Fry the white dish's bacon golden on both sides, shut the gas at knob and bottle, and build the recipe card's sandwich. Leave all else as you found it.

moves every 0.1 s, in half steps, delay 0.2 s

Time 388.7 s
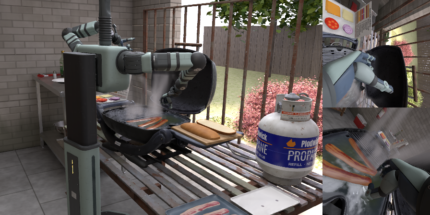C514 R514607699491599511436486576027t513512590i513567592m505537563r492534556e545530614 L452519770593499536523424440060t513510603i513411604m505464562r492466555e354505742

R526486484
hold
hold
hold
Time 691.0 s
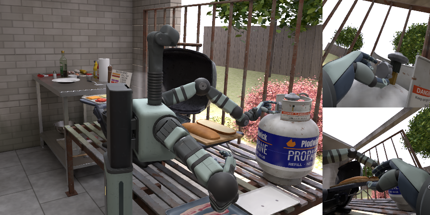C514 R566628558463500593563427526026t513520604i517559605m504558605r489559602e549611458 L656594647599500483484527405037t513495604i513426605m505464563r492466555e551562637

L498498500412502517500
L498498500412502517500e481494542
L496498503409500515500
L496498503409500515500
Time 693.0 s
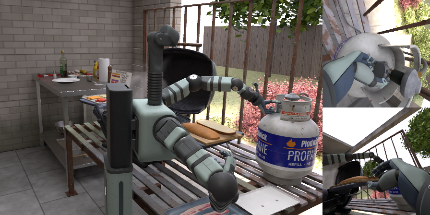C514 R566628559463500593563427526026t513520604i517559605m504558605r489559602e549611458 L660594646598500483492412454034t513493604i513430606m505464563r492466555e545563654

Lt503462491i504534491m500500497r500500497
Lt505451481i506545481
L496498503517500495500t504452482m500500497
L499498504549500490500t504451480i505546479m500500497r500500498
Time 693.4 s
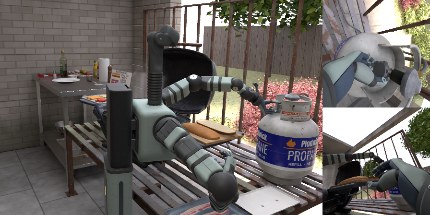C514 R566628558463500593563427526026t513520604i517559605m504558605r489559602e549611458 L660594646598501483492412454030t513491604i514433605m505464560r492466553e545563654

L498500502571500488500i507546479r500500498
L499498504579498487500m500500497r500500498
L499496508581498484500t493454480r500500498
L497494509583498484500
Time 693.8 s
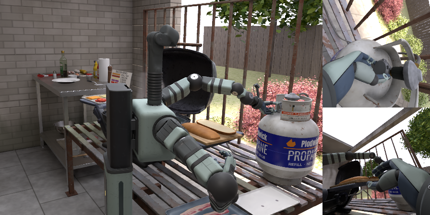C514 R566628558463500593563427526026t513520604i517559605m504558605r489559602e549611458 L660594645598501482485447417027t524487604i511431605m505464557r492466551e546561650

L497494509583498484500t490455481i508547479m500500498r500500498
L499494506583498484500
L497492505583498484500
L497492505583498484500t489455480i508548478m500499498r500499499
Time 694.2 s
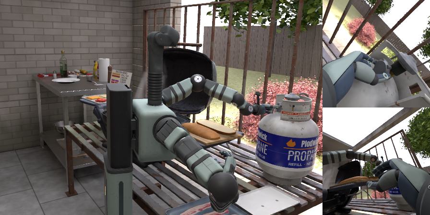C514 R566628559463500593563427526026t513520604i517559605m504558605r489559602e549611458 L660594646598501482482495402027t523487604i511431605m505464555r492466549e549562642

L498492502583500484500
L496494503583500484500
L496494503583498484500t490455480r500499499
L496494501583498484500
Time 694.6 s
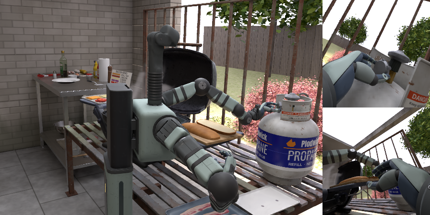C514 R566628559463500593563427526026t513520604i517559605m504558605r489559602e549611458 L660594647598501482484552416028t521487604i511430605m505463553r492465548e553566634

L496494499565500487500t489455480
L498494498533500492500
hold
Lt492456480i507550477
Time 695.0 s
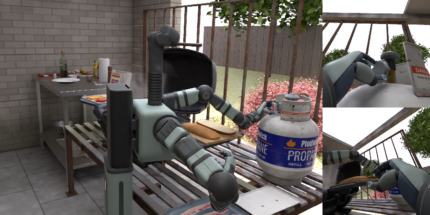C514 R566628559463500593563427526026t513520604i517559605m504558605r489559602e549611458 L660594646598501482489583445028t516487604i511429604m505463553r492464547e556573628

L496496503
hold
Lt497457481
Lt498472492i503534492
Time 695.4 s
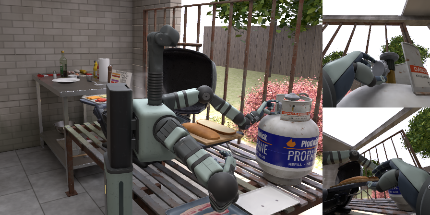C514 R566628558463500593563427526026t513520604i517559605m504558605r489559602e549611458 L660594646598501482490583445028t510487604i513429604m505463553r492464547e556573628

Lt501495500i500506500
Lt502500500i500499500
Lt502499500i501497500
hold
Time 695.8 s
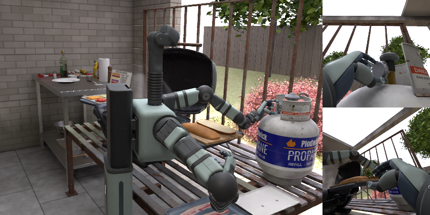C514 R566628559463500593563427526026t513520604i517559605m504558605r489559602e549611458 L660593646598500483490584446032t511491604i513429605m505463553r492464547e556573628

Lt500499500i500498500
Lt500501500i500496500
Lt501506499i500493500m500501504r500501503
Lt501508500i500495501m500501506r500501504
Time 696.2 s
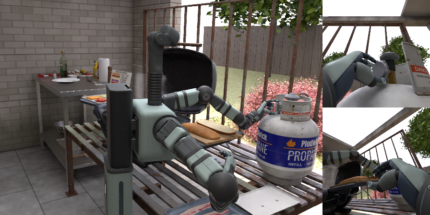C514 R566628559463500593563427526026t513520604i517559605m504558605r489559602e549611458 L660594646599500483490584446034t511491604i513426605m505463553r492464547e556573628

Lt501505500i500499500m500501507r500501504
Lt501501500i500502500m500500505r500501505
Lt500499500i500503500m500500504r500501504
Li500503500r500501504
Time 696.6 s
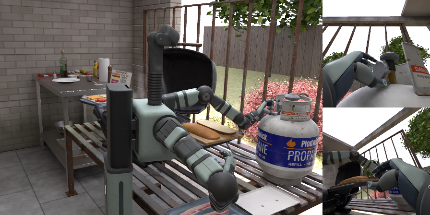C514 R566628559463500593563427526026t513520604i517559605m504558605r489559602e549611458 L660594646599500483490584446040t513496604i513423605m505464560r492466553e556573628

Li500503500r500500502
Lt500499500
L492498503
L481498505
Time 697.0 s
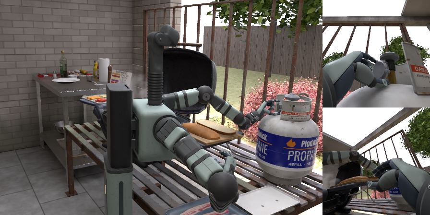C514 R566628559463500593563427526026t513520604i517559605m504558605r489559602e549611458 L660594646599500483490584446038t512496604i513426605m505464562r492466555e556573628

L475498506488500502500
L483498505457500507500e489468516
L492498503429500512500e485464529
L496498503419500514500e481464542
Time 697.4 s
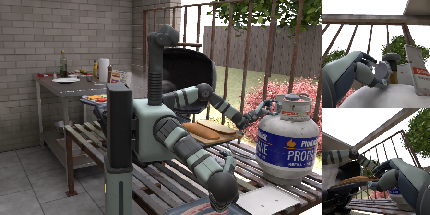C514 R566628559463500593563427526026t513520604i517559605m504558605r489559602e549611458 L656594647599500483488575435037t512495604i513426605m505464562r492466555e554568630

L496498503417502514500
L498498502417502514500
L498498502419500514500
L496498501419500514500
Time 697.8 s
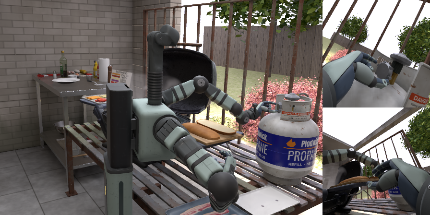C514 R566628559463500593563427526026t513520604i517559605m504558605r489559602e549611458 L656594647598500483483514402037t512495604i513426605m505464562r492466555e550561641

L498498500431502512500
L506498499463502506500
L512500498
L514500498
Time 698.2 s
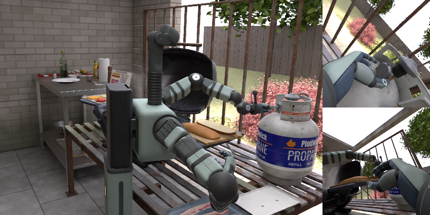C514 R566628559463500593563427526026t513520604i517559605m504558605r489559602e549611458 L657593647598500483483474405037t512495604i513426605m505464562r492466555e547560649

L512498500
hold
hold
hold
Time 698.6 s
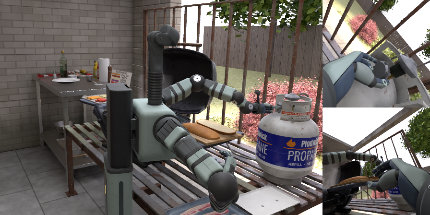C514 R566628559463500593563427526026t513520604i517559605m504558605r489559602e549611458 L660594646598500482483474405037t512495604i513426605m505464562r492466555e548562647

Lt500497500i500504500
Lt500495500i500507500
hold
Lt500500501i500502500
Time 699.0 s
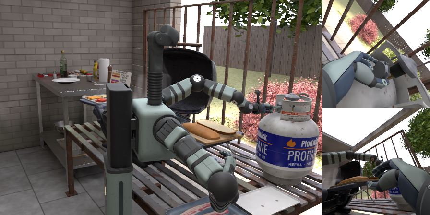C514 R566628559463500593563427526026t513520604i517559605m504558605r489559602e549611458 L660594646598500482483474405035t512494604i513429605m505464562r492466555e548562647

Lt501485499i501515499m500500499r500500499
Lt503466493i504533492m500500498r500500498
Lt505451482i506546481m500500497r500500497
Lt505451481i506545480
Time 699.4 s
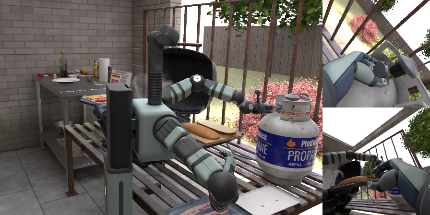C514 R566628559463500593563427526026t513520604i517559605m504558605r489559602e549611458 L660594647598500482483474405031t513492604i514432605m505464561r492466554e548562647

L496498501510500498500i505546479m500500497r500500498
L498500502536500494500t506452481r500500498e510502474
L498500502557498490500i506547479m500500497r500500498
L498500502565498489500
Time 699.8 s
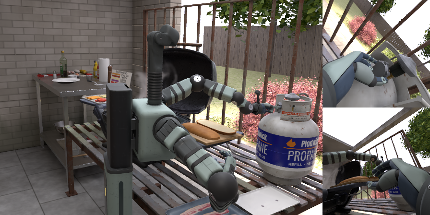C514 R566628558463500593563427526026t513520604i517559605m504558605r489559602e549611458 L660594646598500482482486403030t515490605i512431605m505464558r492466552e549562645

L498500502565500489500t500454481m500500497r500500498
L496496503567500487500t495455481r500500498
L496492501569500486500
L496492501569500486500t489456481m500499498r500499498
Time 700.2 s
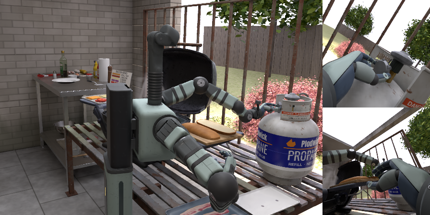C514 R567628559463500593564427526026t513520604i517559605m504558605r489559602e549611458 L660595647598501483484540410027t525487604i511432605m506464555r492466549e552564637

L496492499569500486500
L496494499569500486500t488456482i508547479
L496494499559500488500
L495494497533500492500t488457481i508548478r500499499
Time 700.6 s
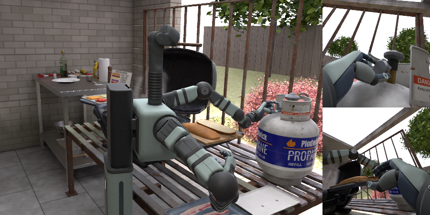C514 R567628559463500593563427526026t513520604i517559605m504558605r489559602e549611458 L660594647598501483489578439028t523487604i511431605m506463553r492465548e555570630

hold
Lt489457481
hold
Lt494466489i506538489
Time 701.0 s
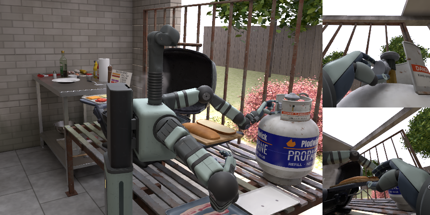C514 R566628559463500593563427526026t513520604i517559605m504558605r489559602e549611458 L660594647598500482490583445028t519487604i511430604m506463553r492464547e556573629

Lt498491499i502512500
Lt502500500i499500500
Lt501500500i498499500
Lt501499500i499499500
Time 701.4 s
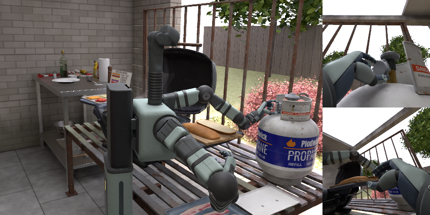C514 R566628559463500593563427526026t513520604i517559605m504558605r489559602e549611458 L660594647598500483490583446031t518490605i511429605m506463553r492464547e556573629

Lt501499500i500499500
Lt501501500i500497500
Lt499506499i501494500m500501503r500501503
Lt496508499i502492500m500501506r500502505
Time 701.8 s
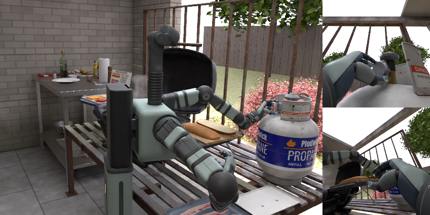C514 R566628559463500593563427526026t513520604i517559605m504558605r489559602e549611458 L660594646598500483491584446034t519491605i510427605m506463553r492464547e556573629

Lt495505500i502496500m500501507r500502505
Lt495501500i501500500r500501505
Li500503500m500500504r500500504
Lt498498500i500504500
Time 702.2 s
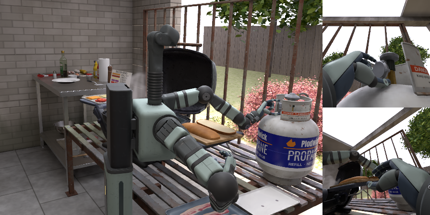C514 R566628559463500593563427526026t513520604i517559605m504558605r489559602e549611458 L660594646598500483490584446041t514497604i512421605m506464560r492466553e556573629

Li500504500
Lr500500501
L494498503
L483498505
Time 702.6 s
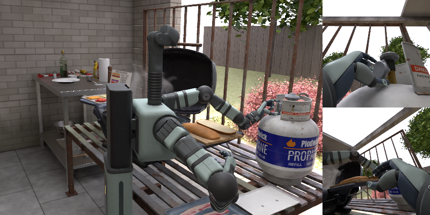C514 R566628559463500593563427526026t513520604i517559605m504558605r489559602e549611458 L660594646598500483490584446038t512496604i512425605m506464562r492466555e556573629

L473498507490500502500
L481498505455500508500
L490498504421500513500e480460538
L496498503405500516500e476464549
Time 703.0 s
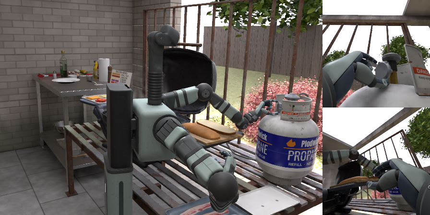C514 R566628559463500593563427526026t513520604i517559605m504558605r489559602e549611458 L656594647599500483488575435038t512495604i512426605m506464562r492466555e554568631

L498498502403502516500
L498498502403502516500
L496498503403502516500
L496498501403500516500
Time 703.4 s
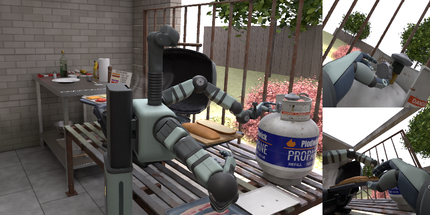C514 R566628559463500593563427526026t513520604i517559605m504558605r489559602e549611458 L656594647598500483483511402038t512495604i512426605m506464562r492466555e549561644

L498498500413500515500
L506498499449502511500
L512498498483502505500
L513498496
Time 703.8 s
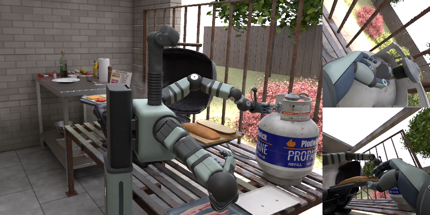C514 R566628559463500593563427526026t513520604i517559605m504558605r489559602e549611458 L657594647598500483485453413038t512495604i512426605m506464562r492466555e545562653

L512498498
hold
hold
Li500502500
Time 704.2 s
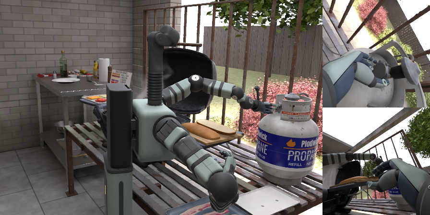C514 R566628559463500593563427526026t513520604i517559605m504558605r489559602e549611458 L660594647598501482485452413038t512495604i512426605m506464562r492466555e547563651

Lt500496500i500505500
Lt500495500i500507500
hold
Lt500501500i500506500
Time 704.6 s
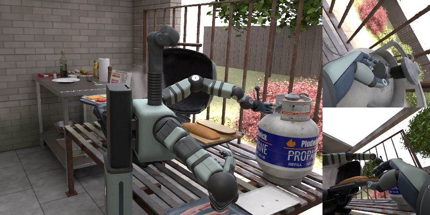C514 R566628559463500593563427526026t513520604i517559605m504558605r489559602e549611458 L660594646598500482485453413034t512494604i512430605m506464562r492466555e547563651

Lt501489500i501511500
Lt502469495i503529494m500500498r500500498
Lt504452484i506542483m500500497
Lt505451482i507544480r500500497
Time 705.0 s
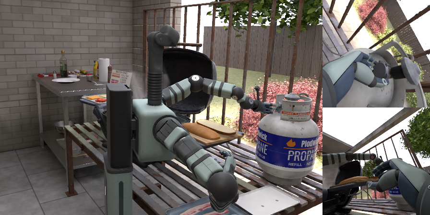C514 R566628559463500593563427526026t513520604i517559605m504558605r489559602e549611458 L660594647598501482485453413031t513492605i512433605m506464561r492466555e547563651

L498498500519500495500t505450480i508545478m500500497
L498498502553500489500m500500497r500500498
L498498502573498488500t502453480i508547478r500500498e517500459
L499496504579498487500t497454481m500500497r500500498
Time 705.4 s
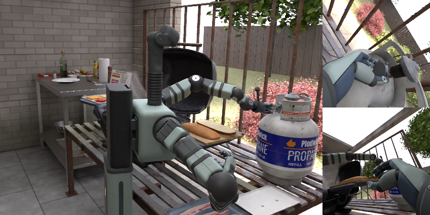C514 R566628558463500593563427526026t513520604i517559605m504558605r489559602e549611458 L660594646598500482483469407029t519489605i511432605m506464558r492466552e548563649

L499492504581498484500
L499492504582498482500t490456482i509549478m500500497r500500498
L498492502584500484500
L496492503584500484500t489455481i509549477m500499498r500500498
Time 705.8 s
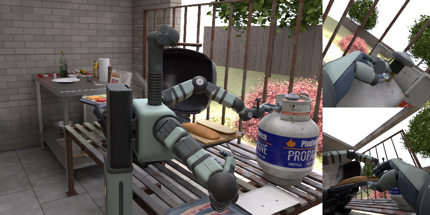C514 R566628559463500593563427526026t513520604i517559605m504558605r489559602e549611458 L660595646598501483483525405028t524488604i511431605m506464555r492466550e551564640

L496492501583498484500
L498492498581498484500t488455481i508549477r500499499
L498492498561500488500
L498494498531500493500
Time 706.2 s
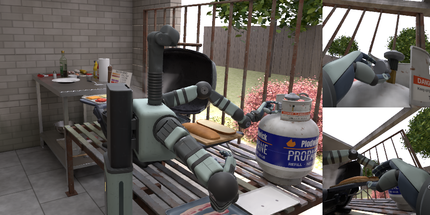C514 R566628559463500593563427526026t513520604i517559605m504558605r489559602e549611458 L660594647599501483488576436028t521488604i511430604m506463553r492466548e555570631

Lt490456481i508551476m500499500r500499499
hold
L499500504500500500500
hold
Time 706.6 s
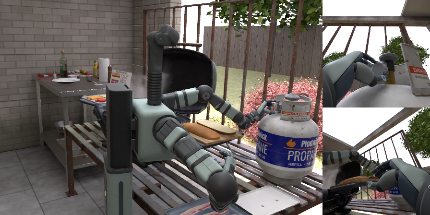C514 R566628558463500593563427526026t513520604i517559605m504558605r489559602e549611458 L660593646598500482490584446028t515487604i512430604m506462553r492465547e556572629

hold
hold
hold
Lt496475494i504531493
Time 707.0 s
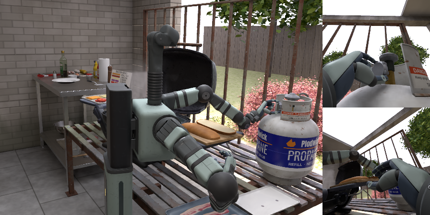C514 R566628559463500593563427526026t513520604i517559605m504558605r489559602e549611458 L660593646598501482489583446028t515487604i512430604m506462553r492465547e556572629

Lt499498500i500503500
Lt500501500i500499500
hold
L498502502t499499500i501498500
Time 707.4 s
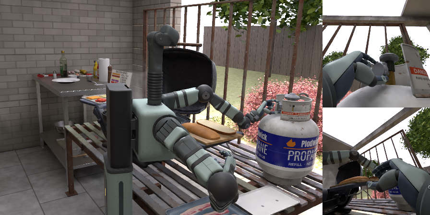C514 R566628559463500593563427526026t513520604i517559605m504558605r489559602e549611458 L660593646598500482490584446032t516491604i511429604m506462553r492465547e556572629

Lt499499500
Lt498503499i500496500
Lt497507499i500492500m500501504r500501504
Lt497508500i501493501m500502506
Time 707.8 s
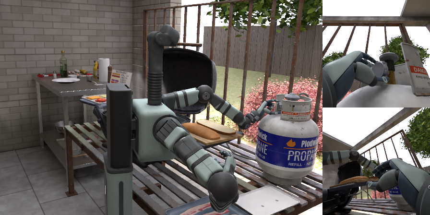C514 R566628559463500593563427526026t513520604i517559605m504558605r489559602e549611458 L660593646598501482490584446034t516491604i512427604m506462553r492465547e556572629

Lt498504501i501498501m500502506r500500505
Lt499500501i501502501m500500505r500501505
Lt499498500i500504500m500500504
Li500504500r500501503
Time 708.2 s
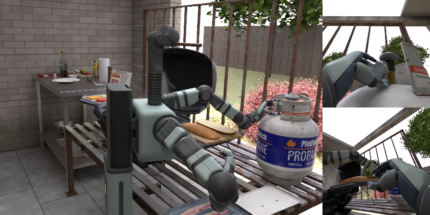C514 R566628559463500593563427526026t513520604i517559605m504558605r489559602e549611458 L660593646598501482490584446041t513497605i513422605m506464560r492466553e556572629

hold
Lt500499500i500502500
L490498504
L477500508
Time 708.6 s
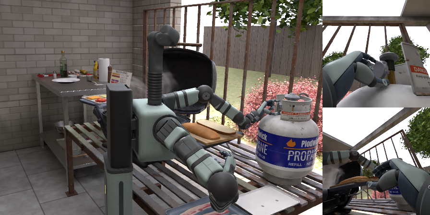C514 R566628559463500593563427526026t513520604i517559605m504558605r489559602e549611458 L660594646598501482490584446038t512495604i513426605m505464562r492466555e556572629

L473500511484498503500
L483500509449498509500
L495498505421500513500
L498498502411502515500
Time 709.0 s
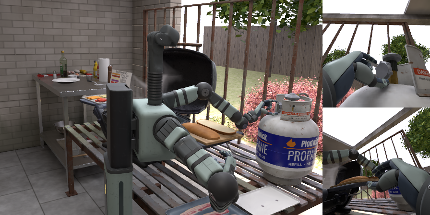C514 R566628559463500593563427526026t513520604i517559605m504558605r489559602e549611458 L656594647599501483488573433037t512495604i513426605m505464562r492466555e554567633

L498498500409502515500
L498498500409500515500e479492554
L496496501411500515500
L496498501411502515500
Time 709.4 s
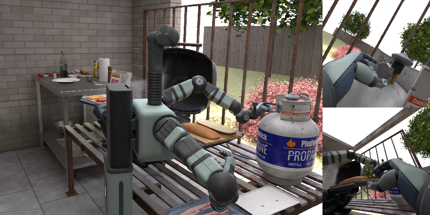C514 R566628559463500593563427526026t513520604i517559605m504558605r489559602e549611458 L656594647599500483483504402037t512495604i513426605m505464562r492466555e548562646

L498498502411502515500
L498498502411500515500
L498500500411500515500
L496500501411502515500
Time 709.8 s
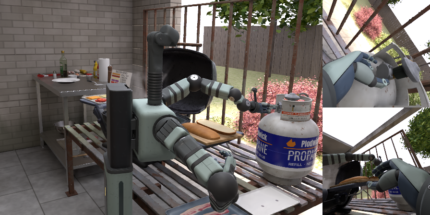C514 R566628559463500593563427526026t513520604i517559605m504558605r489559602e549611458 L656594647599500483486440421037t512495604i513426605m505464562r492466555e545563656

L500500500427502512500
L506498501463502506500
L512500498
L513498496
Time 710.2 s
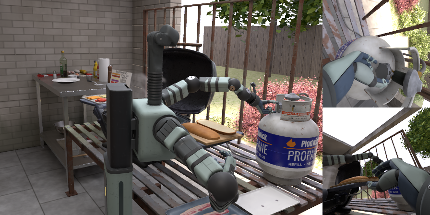C514 R566628559463500593563427526026t513520604i517559605m504558605r489559602e549611458 L657594647598500483491412453037t512495604i513426605m505464562r492466555e544566659

L510498496
hold
hold
hold
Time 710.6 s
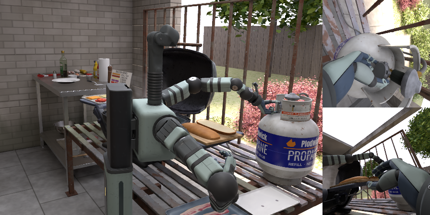C514 R566628559463500593563427526026t513520604i517559605m504558605r489559602e549611458 L660594647598500482491412452037t512495604i513427605m505464562r492466555e545566657

hold
hold
L498500502
hold
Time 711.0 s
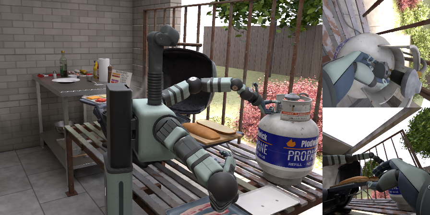C514 R566628559463500593563427526026t513520604i517559605m504558605r489559602e549611458 L660594647598500482491413452037t512495604i513427605m505464562r492466555e545566657

L498500500i500498500
hold
hold
Lt500498500i499503500
